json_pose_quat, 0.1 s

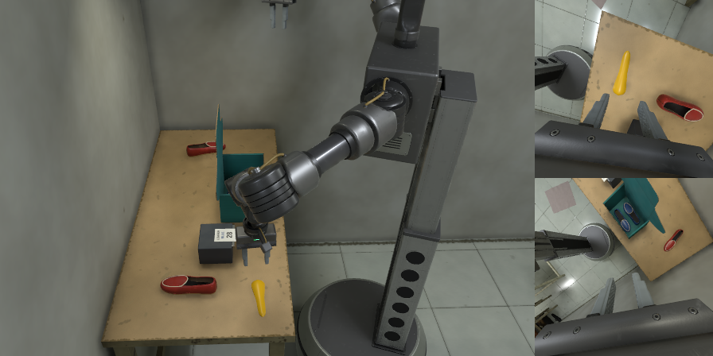R 481 -257 611, -5 14 -99, 99 -10 -6, 30. L 350 410 152, -1 0 -100, 91 41 0, 50. Base. Camera 58 1287 1158, 23 -76 -61, -96 -29 1
{"right": {"position": [0.481, -0.257, 0.611], "rotation": [0.066, -0.742, -0.666, -0.029], "gripper": 0.030}, "left": {"position": [0.350, 0.410, 0.152], "rotation": [0.004, -0.543, -0.840, 0.000], "gripper": 0.050}, "base": [0.000, 0.000, 0.000]}

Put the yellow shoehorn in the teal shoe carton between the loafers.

{"left": {"position": [0.341, 0.423, 0.091], "rotation": [0.001, -0.543, -0.840, 0.003]}}
